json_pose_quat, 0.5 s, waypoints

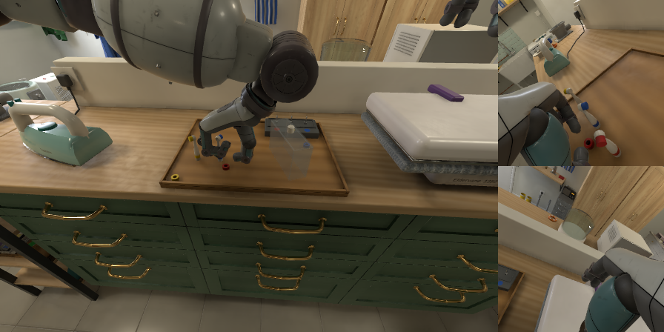R 731 -185 321, 0 0 -100, 100 0 0, 119, tips 21 -14 152, 30 130 154, 6 130 155. L 600 195 45, 0 2 -100, 7 -100 -2, 13, tips 24 -34 133, 26 -81 135, 9 -54 93. Camera 257 27 345, 73 24 -65, 31 -95 0
{"right": {"position": [0.731, -0.185, 0.321], "rotation": [0.000, -0.707, -0.707, 0.000], "gripper": 0.119, "thumb": [0.021, -0.014, 0.152], "index": [0.030, 0.130, 0.154], "middle": [0.006, 0.130, 0.155]}, "left": {"position": [0.600, 0.195, 0.045], "rotation": [0.012, -0.999, -0.037, 0.001], "gripper": 0.013, "thumb": [0.024, -0.034, 0.133], "index": [0.026, -0.081, 0.135], "middle": [0.009, -0.054, 0.093]}}

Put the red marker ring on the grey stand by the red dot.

{"right": {"position": [0.730, -0.185, 0.321]}, "left": {"position": [0.600, 0.200, 0.034], "thumb": [0.024, -0.033, 0.133], "middle": [0.008, -0.054, 0.093]}}
